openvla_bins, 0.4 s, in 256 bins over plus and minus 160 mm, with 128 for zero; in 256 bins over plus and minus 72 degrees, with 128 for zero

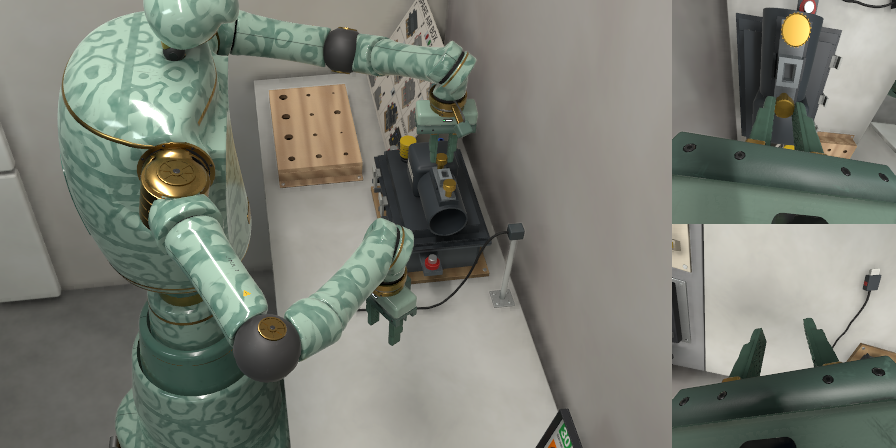R 84 182 1518, 2 70 71, -61 -56 57, 46. L 207 -135 1696, 1 69 72, -100 3 -1, 22. Base. Camera 1397, -1 -70 -72

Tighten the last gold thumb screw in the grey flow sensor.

128 128 128 128 128 128 107 129 128 128 127 127 128 78 128 128 128
